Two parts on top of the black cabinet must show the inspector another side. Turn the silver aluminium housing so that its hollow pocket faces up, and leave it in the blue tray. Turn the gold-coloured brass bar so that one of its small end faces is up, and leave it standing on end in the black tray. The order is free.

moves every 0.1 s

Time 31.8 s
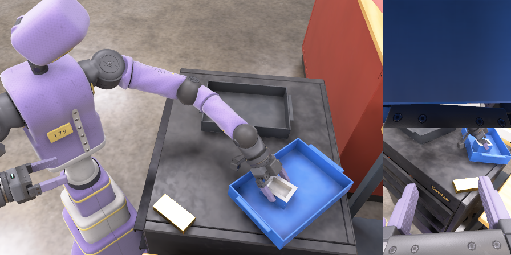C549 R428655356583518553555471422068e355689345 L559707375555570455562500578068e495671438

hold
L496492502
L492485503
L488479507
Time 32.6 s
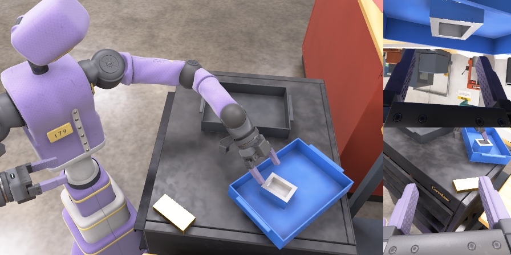C549 R428655356583518553556471422068e355689345 L549691380556570455562500578068e495665449

L484485509
L491492504
L496497501
hold
hold
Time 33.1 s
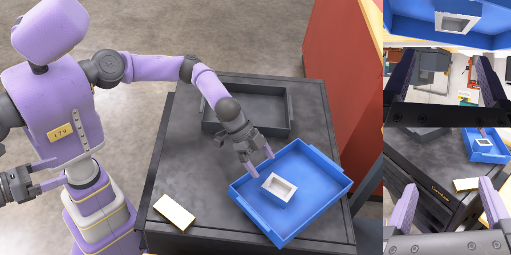C549 R428655356583518553555471422068e355689345 L546689382555570455562500578068e495663453

hold
hold
L498499499499501500500
L494498494497502501500
L486497484493504504500
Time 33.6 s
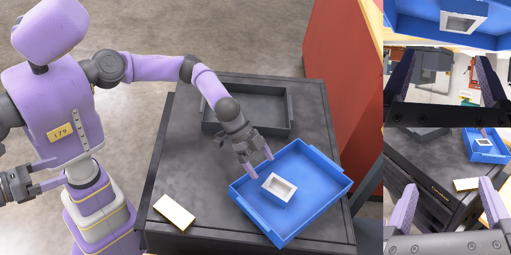C549 R428655356583518553555471422068e355689345 L545688379553569452564504577068e495663453

L476494472487508508500
L465490462481511511500
L455483456476512515500e501503492
L446475452472514520500e502500490
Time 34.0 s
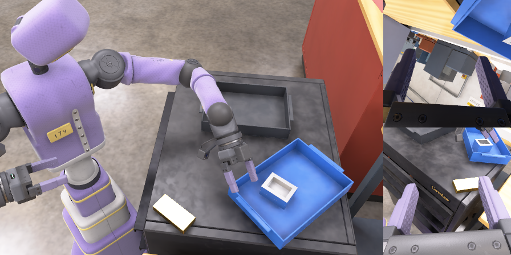C549 R428655356583518553555471422068e355689345 L529683361530558424571539559068e495665450

L438465453468515525500e502501489
L432455457465515531500e502502487
L431445465465514538500e501503487
L436438474466513544500e501502484
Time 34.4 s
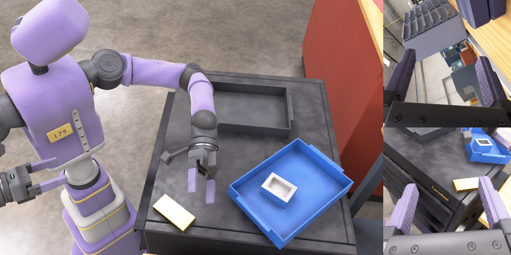C549 R427655356583518553555471422068e355689344 L500662343492516402544589511068e496665445

L445435483468511549500e501501483
L458438491472508554500
L473447496477506558500e500503481
L486461497484503561500e499506480
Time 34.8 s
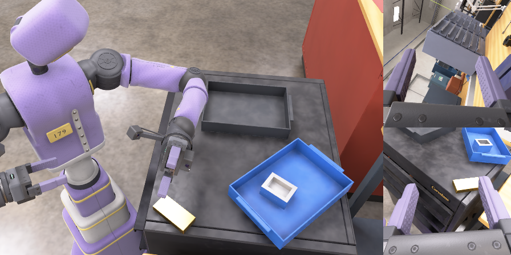C549 R427655356583518553555471422068e355689345 L486638339492466406463588472068e496664439

L500480496492499562500e499503481
L511500496499496561500e499499483
L515520496506492559500e500496485
L512537498513489554500e500495486
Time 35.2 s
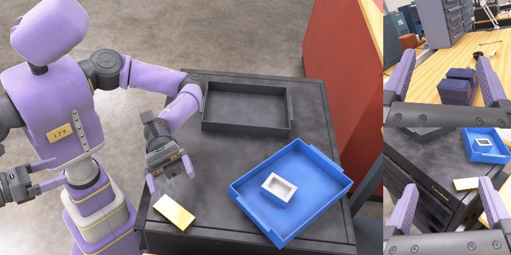C549 R427655356583518553555471422068e355689344 L490641336530478407410525465068e496663432

L506550503518487549500e499495486
L498557511522486542500e499493488
L492558519525485535500e499492488
L488554526527485528500e499493488
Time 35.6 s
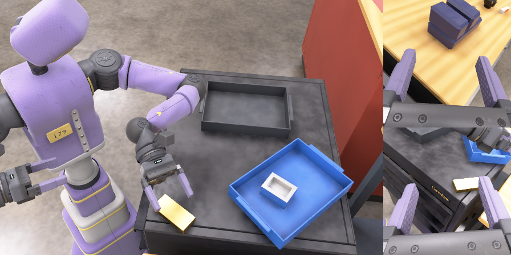C549 R427655356583518553555471422068e355689344 L489666342548532418417485446068e496661428

L487547531527486521500e498493488
L487539534526487515500e498493489
L489530534523489511500e499495493
L491522531520491507500e499495493
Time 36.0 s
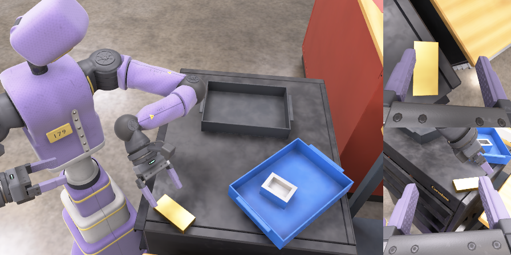C549 R427655355583518553555471422068e355689344 L483682356549568445432491428068e496658424

L493516526516493504500
L496509519511495503500
L498504511507497501500
L499501505503499500500
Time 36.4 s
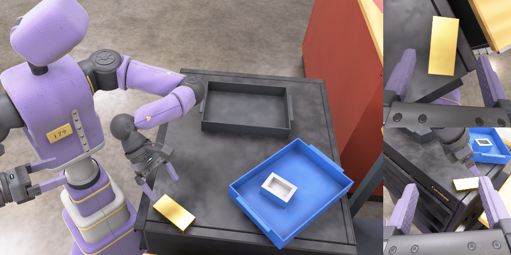C549 R427655355583518553555471422068e355690344 L482686363550576459436500423068e496657423

hold
hold
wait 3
L501500502
hold
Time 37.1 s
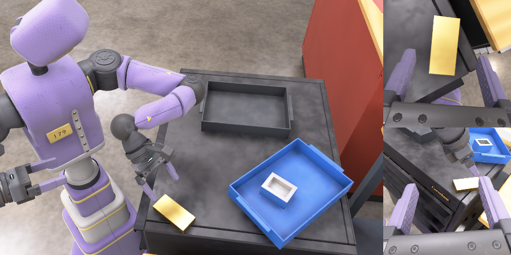C549 R427655355583518553555471422068e355690344 L482686363550577459436500423068e496657423

hold
hold
L501508500
L502517499
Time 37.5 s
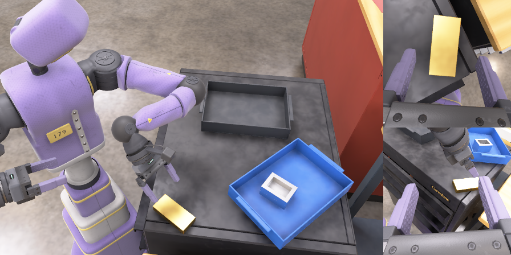C549 R427655356583518553555471422068e355690344 L483689362550577459436500423068e496658423

L503526498
L504533496
L506534496
L506532496
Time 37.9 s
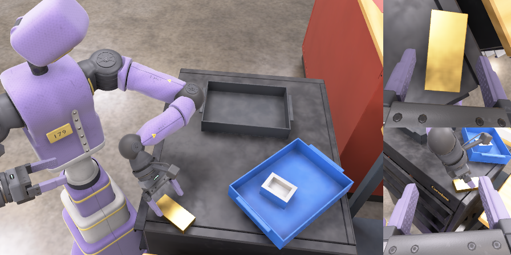C549 R427655355583518553555471422068e355689344 L485704360550577460436501423068e495665424

L505526497
L504519497
L502512498
L501506500
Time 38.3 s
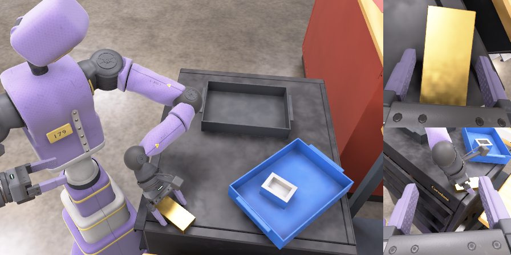C549 R427655355583518553555471422068e355689344 L487712359550577459436501423068e494669424

L501502501
L500500501
hold
L499499501500500500470
hold
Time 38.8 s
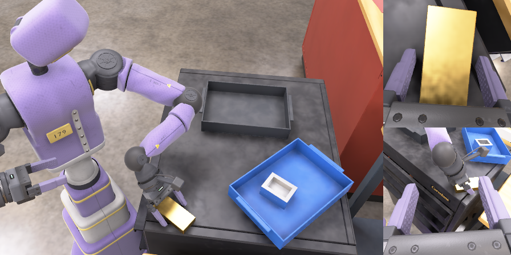C549 R427655356583518553555471422068e355690344 L487712359550577459436500423068e494669425

hold
hold
hold
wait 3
L501493502499499501500
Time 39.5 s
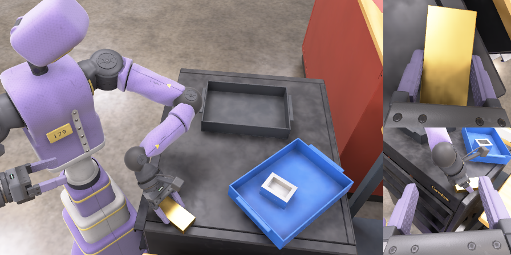C549 R427655356583518553555471422068e355690344 L487712359550577459436501423050e494669424

L502486503498498501500
L504480506496495501500
L505476510495492502500
L508477513493489503500
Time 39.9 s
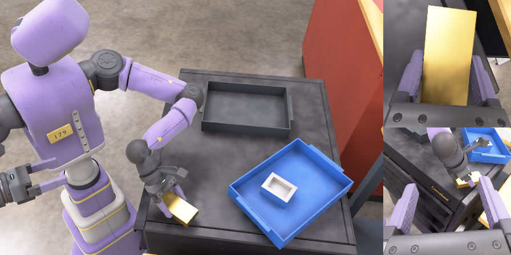C549 R427655355583518553555471422068e355690344 L489705361550577460442495418050e495667427

L511482514492487504500
L512485515492486505500
L513485516491485505500
L513485516491484505500
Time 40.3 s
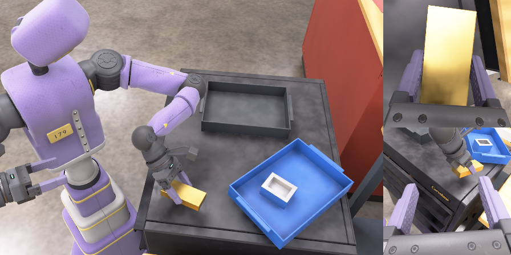C549 R427655356583518553555471422068e355690344 L493699366552576461459482411050e496664435

L512485516491485505500
L512485516491485505500
L512486516491485505500
L512487516490485504500
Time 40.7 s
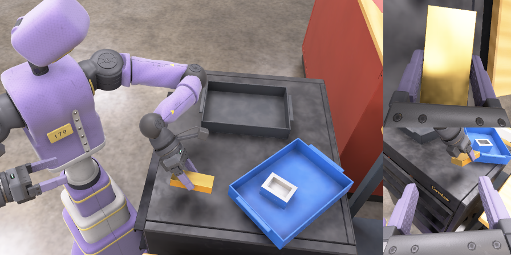C549 R427655356583518553555471422068e355690344 L500693374555575464486465407050e497662443

L512487516490485504500
L512488516491485504500
L511489516490485504500
L511489516490486504500
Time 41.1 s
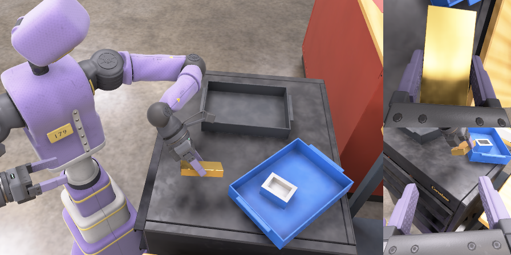C549 R428655356583518553555471422068e355690344 L506689381558573466510451413050e496660451

L511489516490486504500
L511489515490485504500
L511490515491485504500
L511490516491486504500
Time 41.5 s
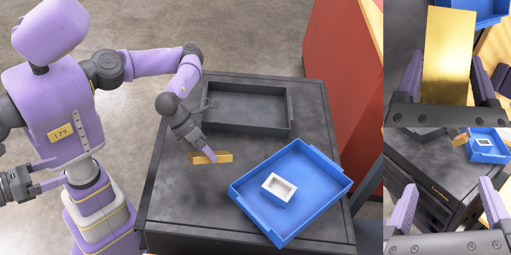C549 R428655356583518553555471422068e355690344 L512686388561573468533441426050e494657458

L511489516490486504500
L511490516490486504500
L511491516490486503500
L511492516490485503500
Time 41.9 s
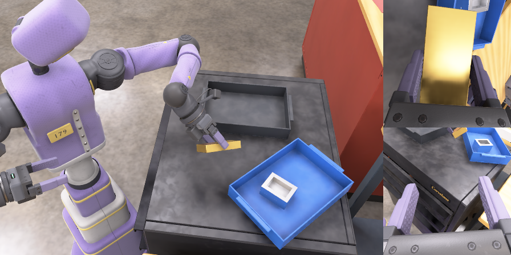C549 R428655356583518553555471422068e355690344 L518683395563572471551433445050e491653465

L511492515489485503500
L511492515489486502500
L510493516490486502500
L510493516490486503500
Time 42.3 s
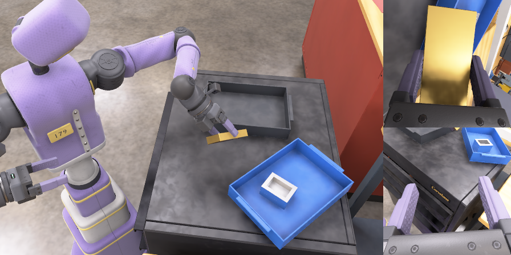C549 R428655356583518553555471422068e355690344 L523681402566571473564429470050e488651471

L511493516489486503500
L511493516489486503500
L510494516489486503500
L510494516489486502500
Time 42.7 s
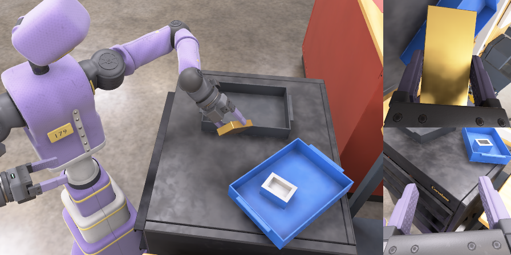C549 R428655356583518553555471422068e355690344 L529679409567570476572430497050e484648475

L510494516490486502500
L511495516489486502500
L511496516489486502500
L510497516489486502500
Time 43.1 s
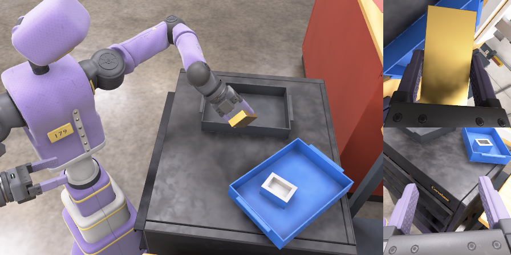C549 R428655356583518553555471422068e355690344 L535678416569569479572435525050e481646478

L510497516488486501500e497502503
L510497516489486501500
L510497516489486502500
L510497515489486502500
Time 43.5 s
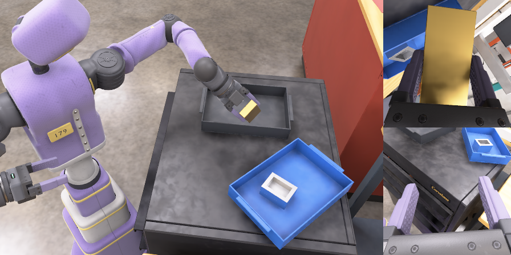C549 R428655356583518553555471422068e355689345 L541679423571568483565444551050e479646481

L510497515489487501500
L510498516488487501500
L510498516488486501500
L510499516488486501500
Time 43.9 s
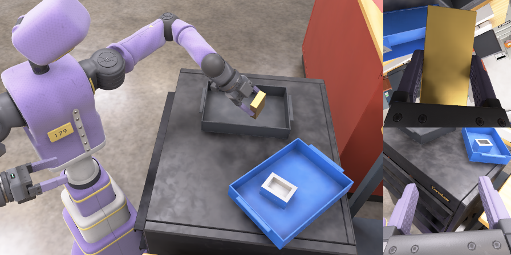C549 R428655356583518553555471422068e355689345 L547679430573567486553457573050e478646482

L510500516488487500500
L510500516488487500500
L510500515488486500500
L510501515489486500500
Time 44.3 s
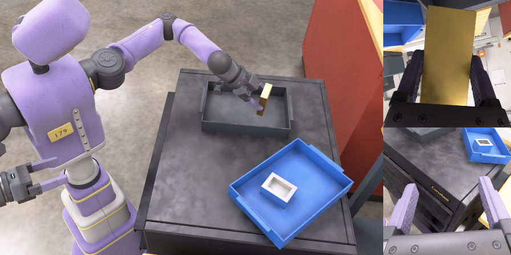C549 R428655356583518553555471422068e355689345 L552681437575566489536473589050e477646483

L510501515489487500500
L509501515488487500500
L509501515488487500500
L508503514490489500500
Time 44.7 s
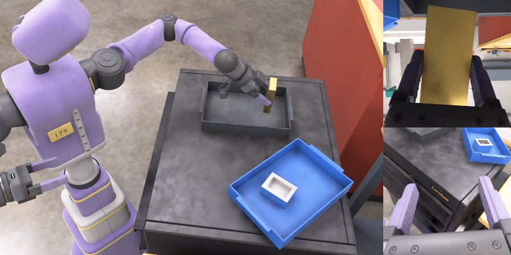C549 R428655356583518553555471422068e355689345 L558683444576565493517491598050e477647482

L506505511492491500500
L503505507494493500500
L500504504497496500500
L499501502
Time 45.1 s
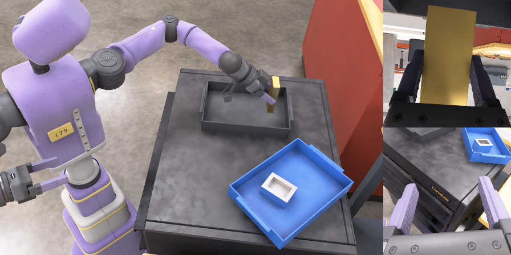C549 R428655356583518553555471422068e355689345 L561686448576565495506500600050e478648482

hold
L497497500499500499500
hold
hold
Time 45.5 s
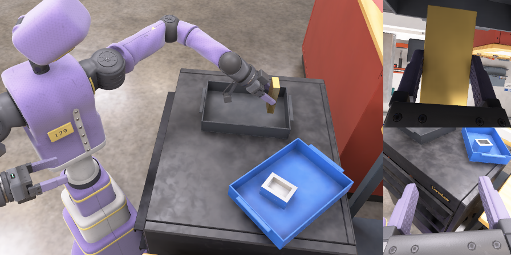C549 R428655356583518553555471422068e355689345 L561687448576565495506501600050e478648482

hold
hold
L497496499
L496496498
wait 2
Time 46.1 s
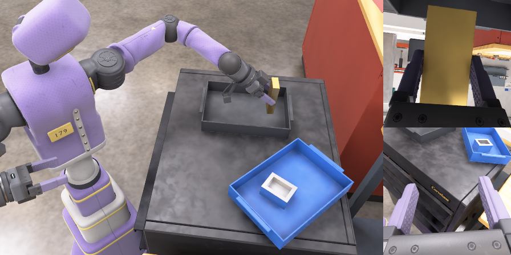C549 R428655356583518553555471422068e355689345 L560687448576565495506501600050e478648482

hold
L498504501
L497511501501500499500
L497517500
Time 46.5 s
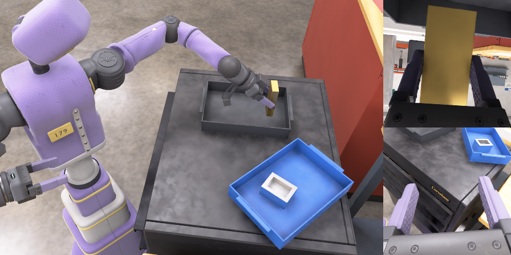C549 R428655356583518553555471422068e355689345 L561691448576564496506500600050e478648482

L496520499500500499500
L496518500
L497513500
L497506501500500499500
